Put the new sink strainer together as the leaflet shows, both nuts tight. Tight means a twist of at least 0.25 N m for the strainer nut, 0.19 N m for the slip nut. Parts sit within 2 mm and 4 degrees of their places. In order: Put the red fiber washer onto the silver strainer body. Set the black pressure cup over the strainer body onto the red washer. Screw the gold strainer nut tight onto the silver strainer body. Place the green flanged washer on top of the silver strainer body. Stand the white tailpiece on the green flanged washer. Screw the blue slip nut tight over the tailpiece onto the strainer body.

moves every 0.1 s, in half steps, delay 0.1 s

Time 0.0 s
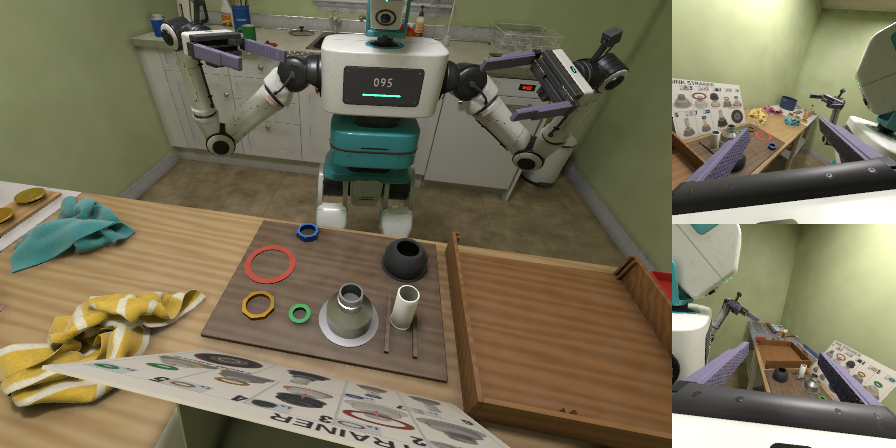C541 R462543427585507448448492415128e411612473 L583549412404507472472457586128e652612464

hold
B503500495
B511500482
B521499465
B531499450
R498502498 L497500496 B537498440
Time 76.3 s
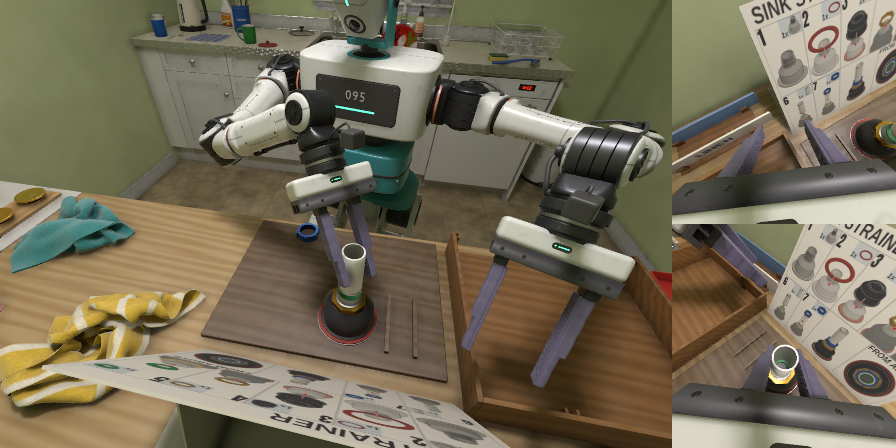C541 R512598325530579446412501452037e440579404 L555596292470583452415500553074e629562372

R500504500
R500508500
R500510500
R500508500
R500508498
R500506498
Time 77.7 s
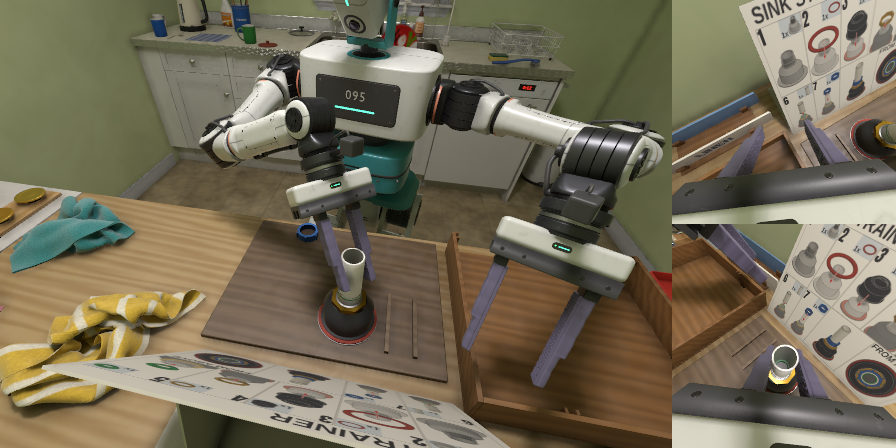C541 R512600325530579446412501452037e440581405 L555596292470583452415500553074e629562372

hold
hold
hold
hold
R494478513
R488454526
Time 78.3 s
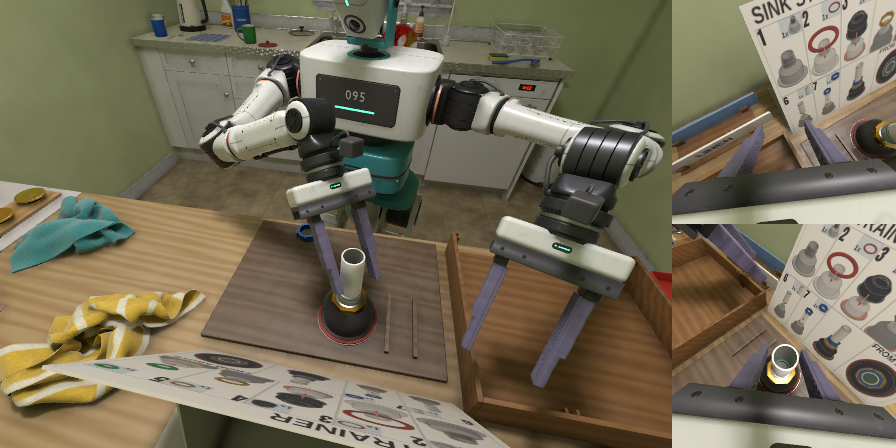C541 R512600326530579446412501452058e440581405 L555596292470583452415500553074e629562372

R481434535
R477424540
R473416538
R473414536e492460499
R470414533e490456501
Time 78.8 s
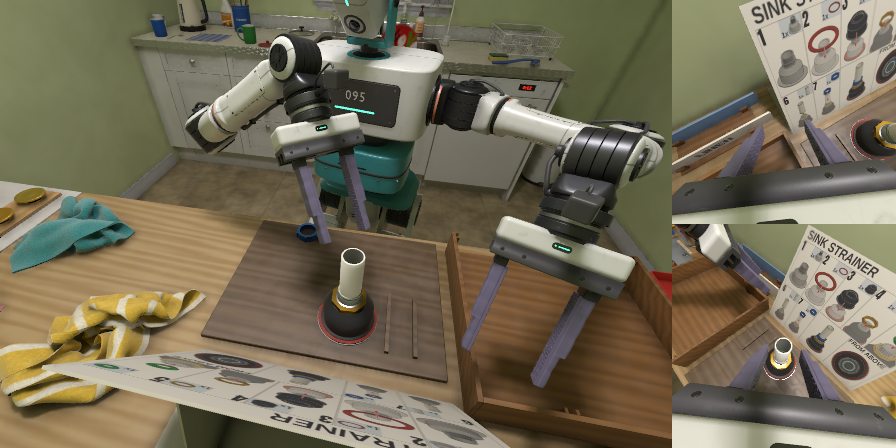C541 R505580336530579446412501452058e435572405 L555596292470583452415500553074e629562372

R467414527e490450501
R462414520e483434508
R462414514e478426515
R456414506e484430516
R451418499e483428523
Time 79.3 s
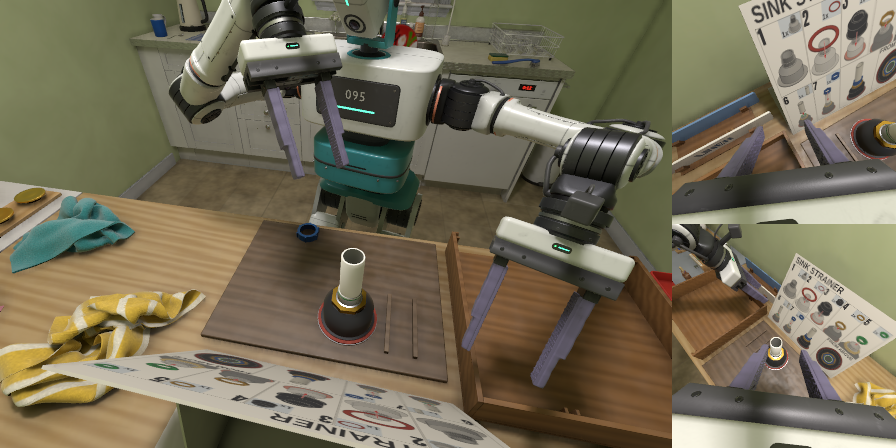C541 R495556342530579446412501452058e431557407 L555596292470583452415500552074e629562372

R443432486e483440523
R442452476
R459494480
R480526489
R493526495
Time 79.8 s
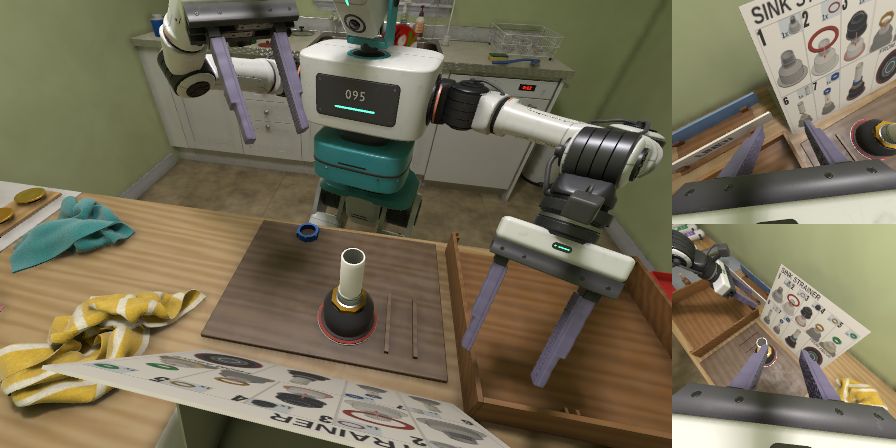C541 R482545338530579447413501452058e427545412 L555596292470583452415500553074e629562372

hold
hold
hold
L489496524
L477492552
L460494570502502498500
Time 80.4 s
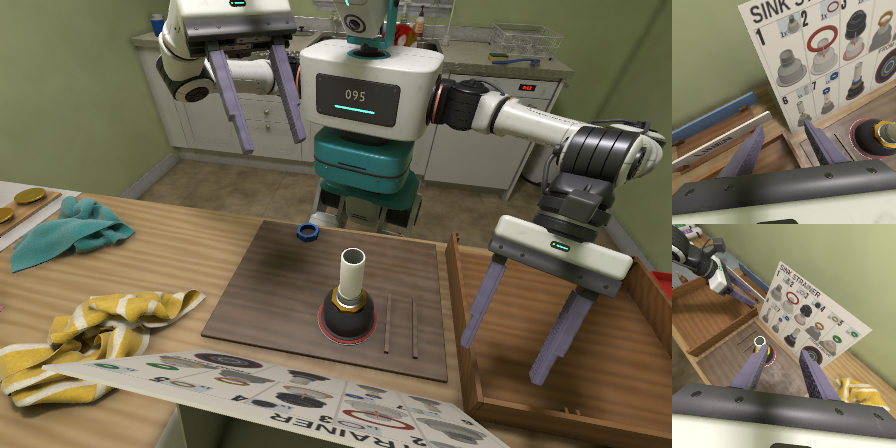C541 R482547338530579446412501452058e425547412 L554596294470583453415500553074e629562373

L445502581504504497500
L437508584506506497500
L435510584507508495500
L435510582509512495500
L433512582509514495500
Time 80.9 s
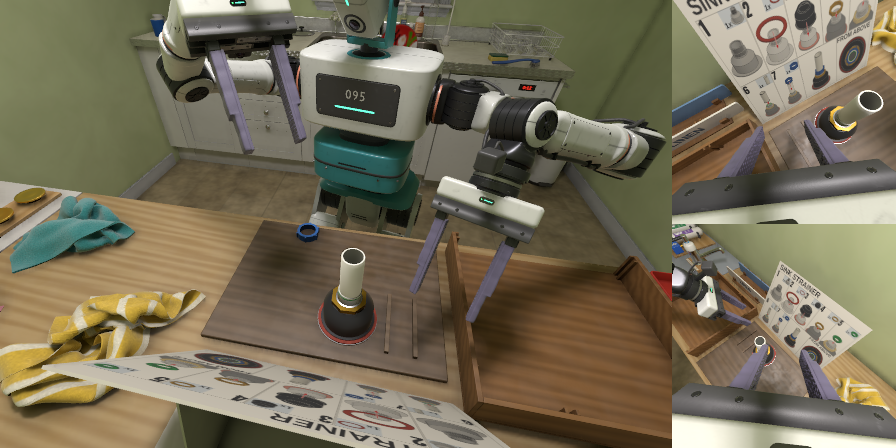C541 R482547338530579446412501452058e425547412 L540597316471585456417501556074e627561370

L433514584511514492500e451486467
L433514584513516490500e442484464
L435514584514518488500e436486463
L435516584514520488500e426486464
L435518584514522488500
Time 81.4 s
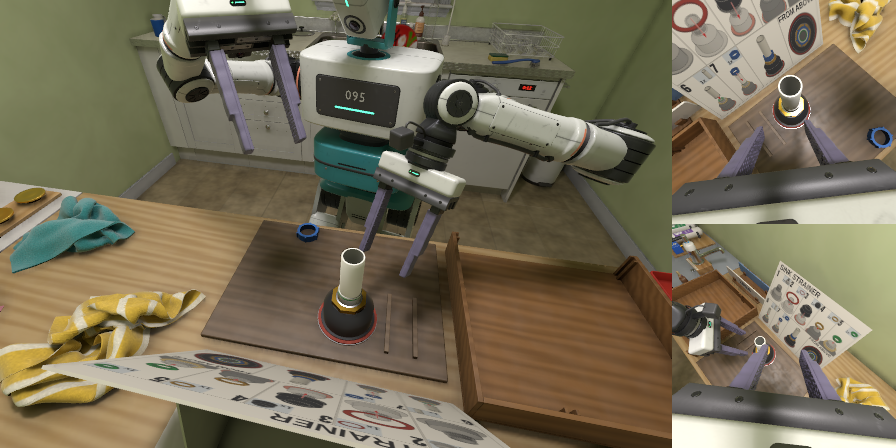C541 R482547338530579446412501452058e426547412 L521600340473591470426501567074e612558361

L435518582516524486500
L435518582516524484500
L435518582514524482500
L437518582512524482500
L437520580512524482500
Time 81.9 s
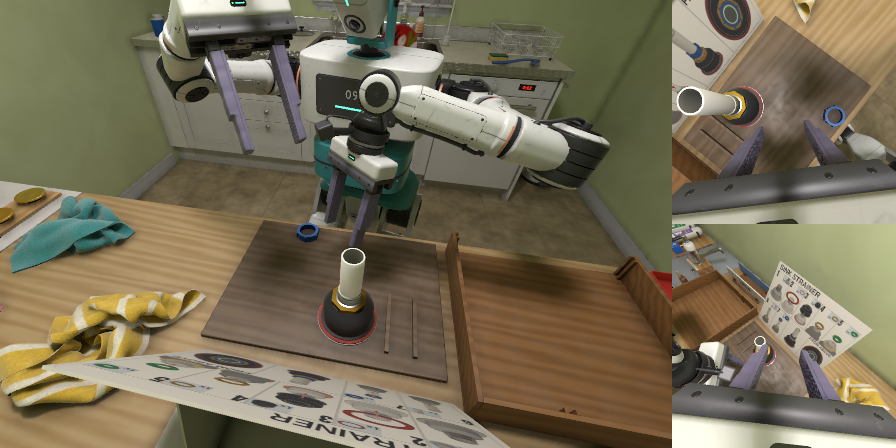C541 R482547338530579446412501452058e426547412 L504605363484598487443501582074e586555354

L439524579512524482500
L440526575510522484500
L454526557507516489500
L471522536505510493500
L486514518503506495500
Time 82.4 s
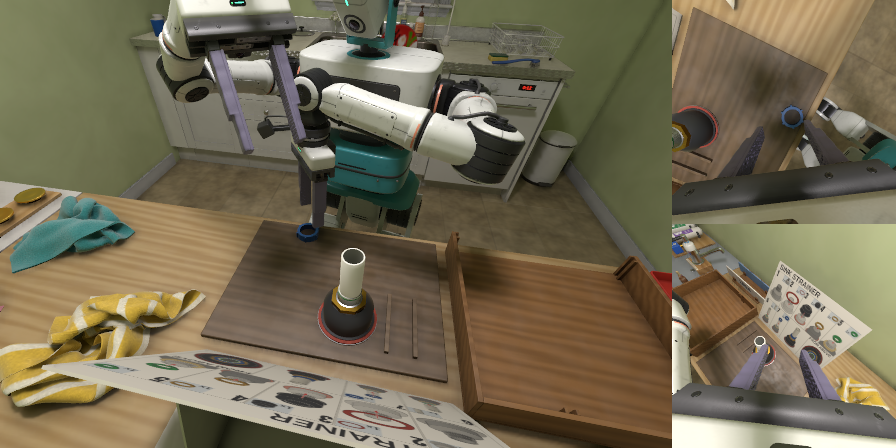C541 R482547338530579446412501452058e426547412 L488612384499600498461501592074e557555356

L493506507
hold
L500502500
hold
hold
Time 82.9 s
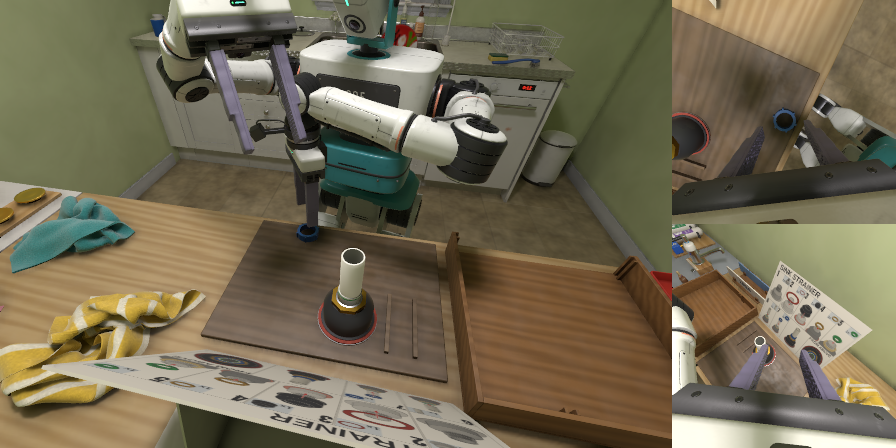C541 R482547338530579446412501452058e426547412 L486614386501600499464501593074e554556357

hold
L498518500
L498540500500502500500
L498550500500504500500
L498550500
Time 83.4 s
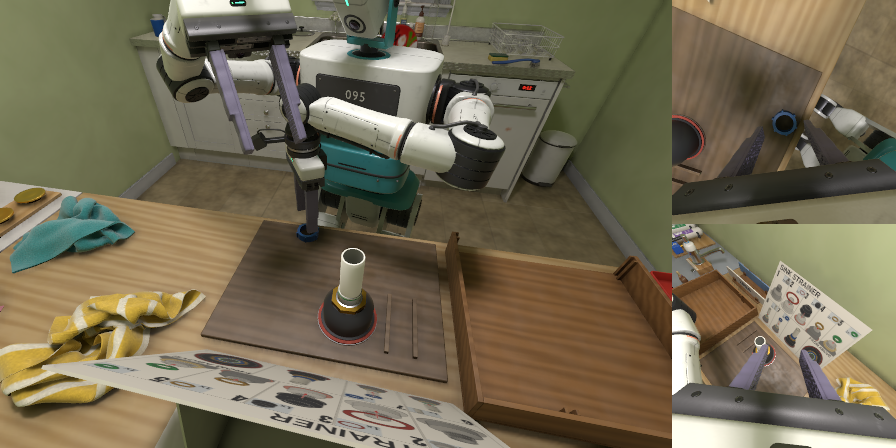C541 R482547338530579446412501452058e426547412 L485620386501600500465501594074e554559356

L500540500
L500530500
L500522500
L498516500500502502500
L498510500
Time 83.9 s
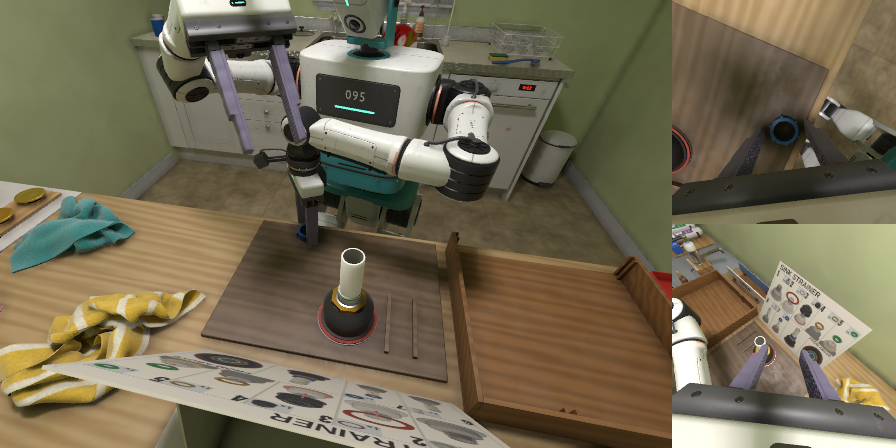C541 R482547338530579446412501452058e426547412 L485629386500600500465501594074e554564356

hold
hold
L500500500500500500471
hold
hold
hold
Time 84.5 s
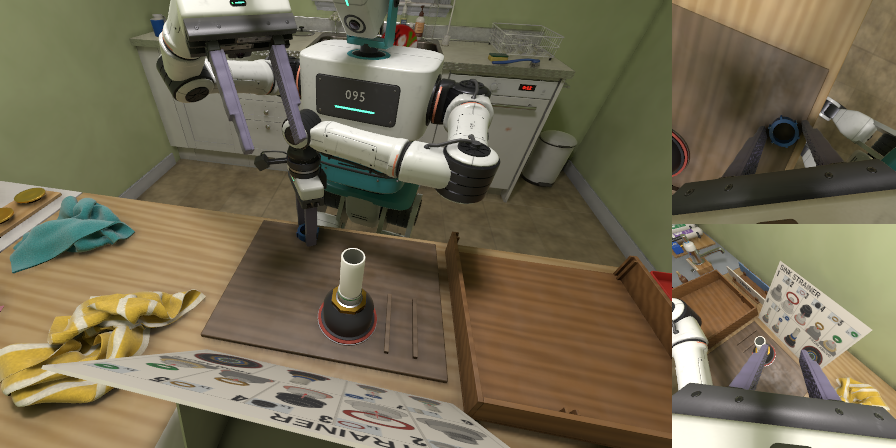C541 R482547338530579446412501452058e426547412 L485630386500600500466500594055e554565356

hold
hold
hold
L502498500500500500490
hold
L500500500
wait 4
L508476501
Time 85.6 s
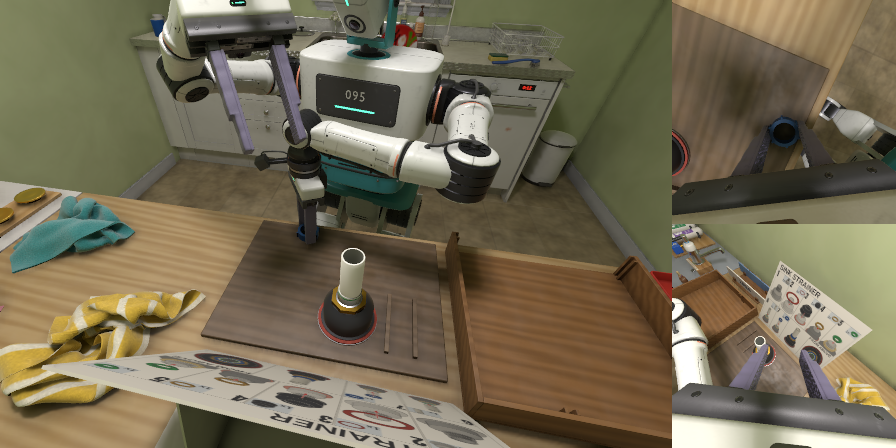C541 R482547338530579446412501452058e426547412 L485630386500600500466500594051e554565356

L519452503
L539438507
L560434510
L574438512
L581446513
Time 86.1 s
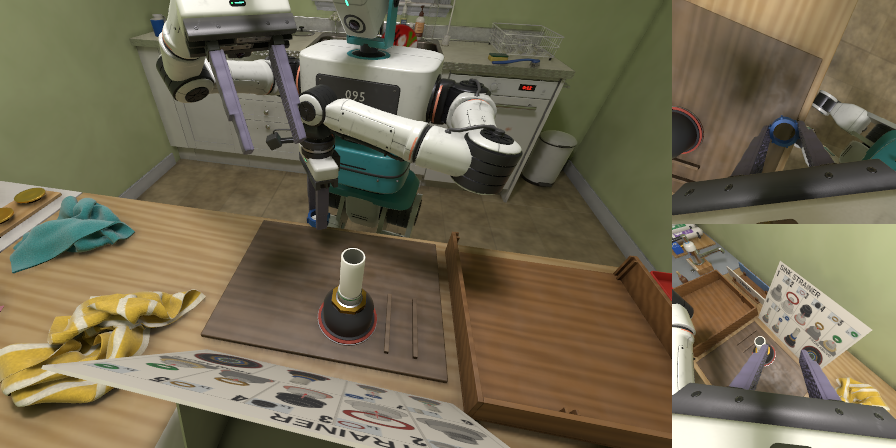C541 R482547338530579446412501452058e425547412 L494617388499600499466500594051e561559354

L585454512
L587460514e571472502
L589466514e576476505
L587474514e572490508
L570492512
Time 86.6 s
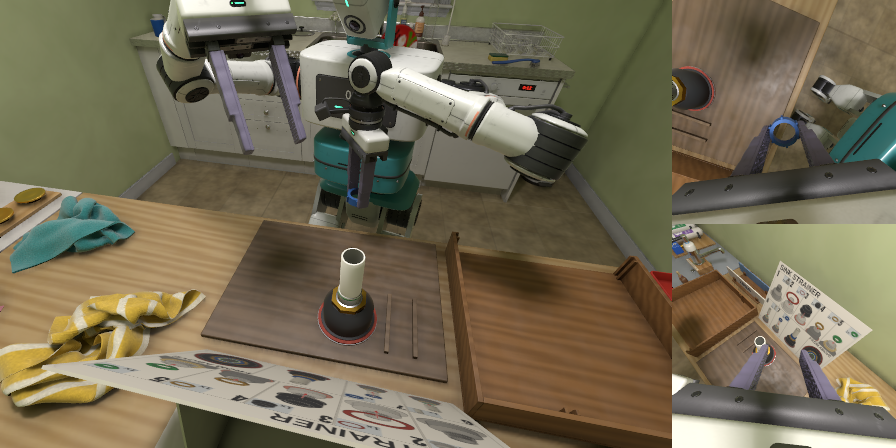C541 R482547338530579446412501452058e426548412 L517605391499600499466500594051e581552354

L548508509
L525510505
hold
hold
hold
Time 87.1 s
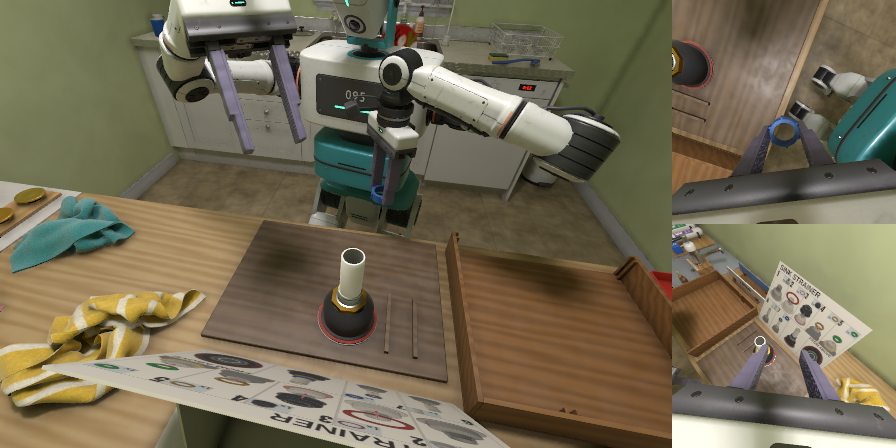C541 R482547338530579446412501452058e426547412 L528604393500600500466500594051e591553355

R508524497498500498540
R516550496493498497540
R520568495492496497540
R523574495491496495540
R525578494491496493540
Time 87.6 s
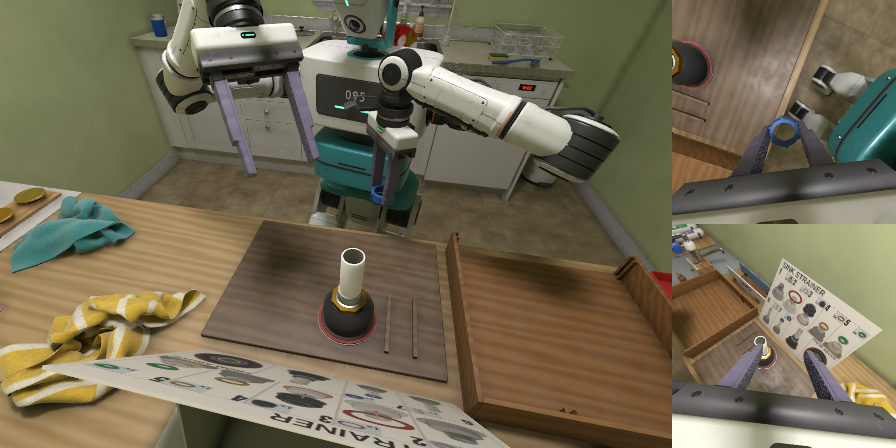C541 R485556337532576444413500450088e422556412 L528604393500600500466500594051e591553355

R525578494489496493500
R523576495489494493500
R525576494489494492500
R525578494489494492500
R525576494489494492500
